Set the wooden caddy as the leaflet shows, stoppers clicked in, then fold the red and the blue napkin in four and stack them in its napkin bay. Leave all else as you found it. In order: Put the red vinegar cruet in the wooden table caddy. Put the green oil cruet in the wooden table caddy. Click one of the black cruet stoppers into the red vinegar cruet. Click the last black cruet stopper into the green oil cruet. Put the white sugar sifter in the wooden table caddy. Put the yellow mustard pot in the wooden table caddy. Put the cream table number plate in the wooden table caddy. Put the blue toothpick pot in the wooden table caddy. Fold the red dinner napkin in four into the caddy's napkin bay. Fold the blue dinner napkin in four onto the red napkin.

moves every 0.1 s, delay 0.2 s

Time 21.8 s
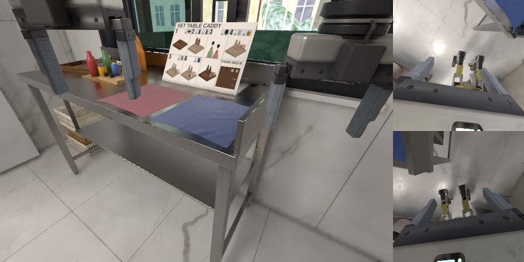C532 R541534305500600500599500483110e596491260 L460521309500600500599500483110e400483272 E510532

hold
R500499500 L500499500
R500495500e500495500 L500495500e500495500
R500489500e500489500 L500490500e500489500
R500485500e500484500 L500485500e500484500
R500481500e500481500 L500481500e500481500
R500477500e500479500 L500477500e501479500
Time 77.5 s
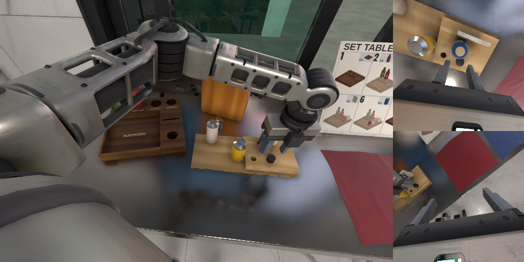C547 R593555264524590537584500446110e615510181 L553602321500600510600500500040e483532327 E532547

hold
L500509501
L501518501
L501517500
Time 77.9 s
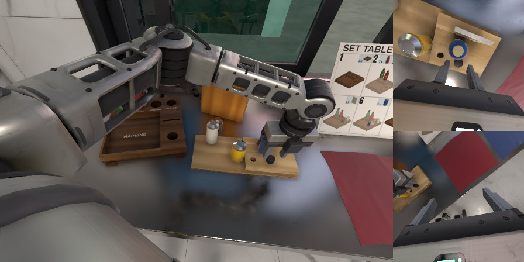C547 R593555264524590537584500446110e615511181 L553603321500600510600500500040e483533327 E532547

L501509500
L500504500
hold
hold
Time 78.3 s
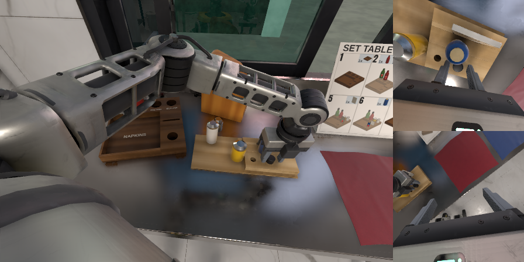C547 R593555264524590537584500446110e615511181 L553609321500600510600500500040e484536326 E532547

L500500500500500500472
hold
hold
hold
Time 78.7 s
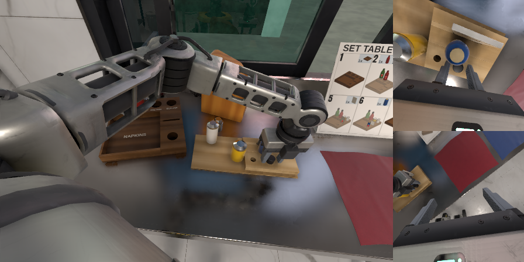C547 R593555264524590537584500446110e615511181 L553609321500600510600500500022e484536326 E532547

L499487500
L498465501
L493450503e490471507
L485448504
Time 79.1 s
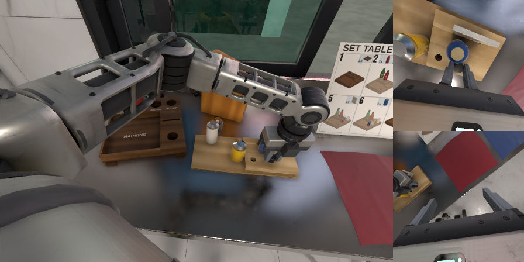C547 R593555264523590537584500446110e615511181 L553602321501600510600499500022e483533327 E532547

L475454507
L464463511500499501500
L456474514500498501500
L451485515
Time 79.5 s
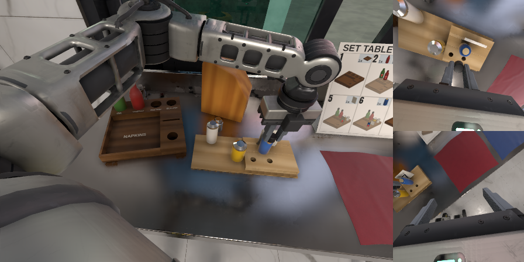C547 R593555264523590537584500446110e615511181 L543582325501599510600499500022e471522331 E532547

L449493516499498500500e447495506
L448496517e446497502
L448497517500498501500e447500498
L448498518e449502494
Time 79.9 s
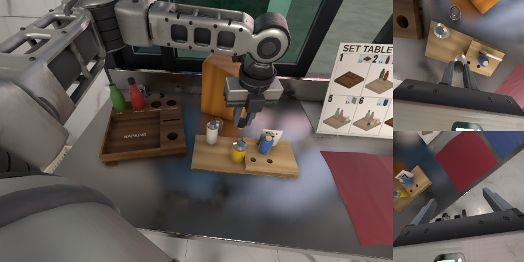C547 R593555264523590537584500446110e615511181 L521578332501600510600499503022e449520334 E532547

L448498519500498501500e449501490
L449498520e449501486
L449498520500498500500
L450497521
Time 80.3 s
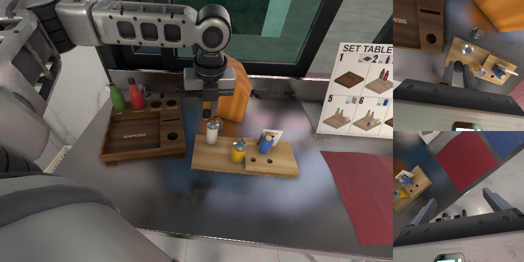C547 R593555264523590537584500446110e615511181 L498577340500599510600500506022e426520330 E532547

L450497523500498501500
L450497524500498501500
L451498524
L452498525500498500500
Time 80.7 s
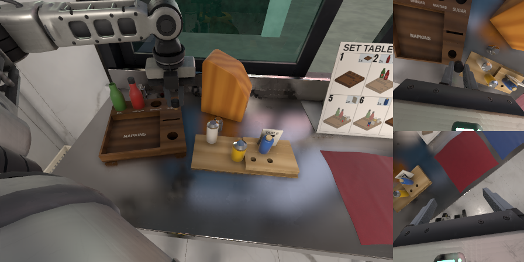C547 R593555264523590537584500446110e615510181 L476575349499600510600500508022e408523321 E532547

L452497527
L453497528500498500500
L453498529
L454498529501499501500
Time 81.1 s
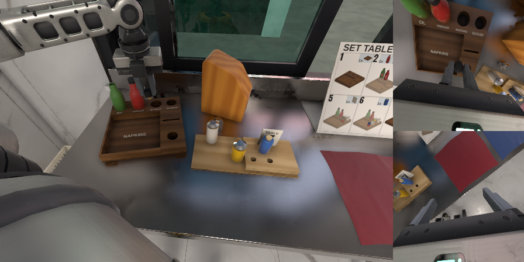C547 R593555264523590537584500446110e615511181 L455574361500600509599499511022e398525312 E532547

L454497530501498501500
L454497530
L455499529500498500500
L457500528e503497502
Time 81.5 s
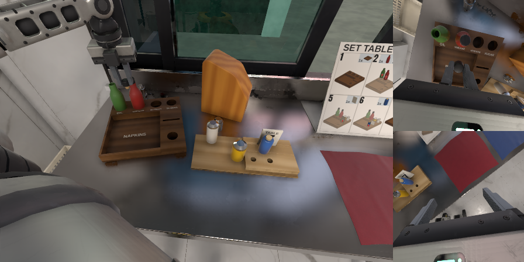C547 R593555264523590537584500446110e615511181 L435573374499600509599500513022e395526309 E532547

L468501521e504497503
L485501510501499501500e502498501
hold
hold
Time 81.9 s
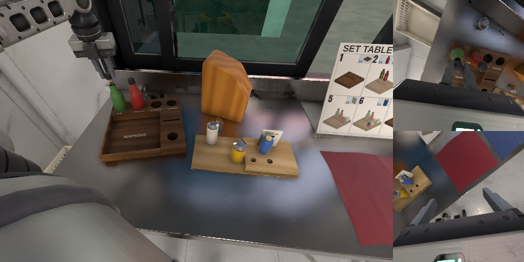C547 R593555264523590537584500446110e615511181 L421574382499600509599500515022e396525310 E532547

L501500500
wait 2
L502503499
L502506499
L501508499
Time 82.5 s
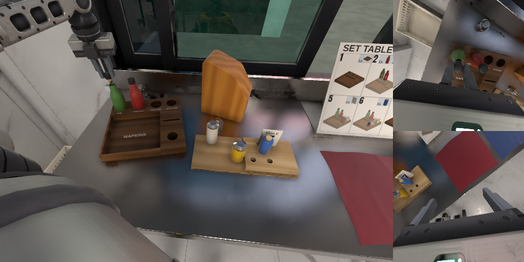C547 R593555264524590537584500446110e615511181 L422574382498599510599500515022e396525310 E532547

L501508499
L500508500
L500509500
L500512500
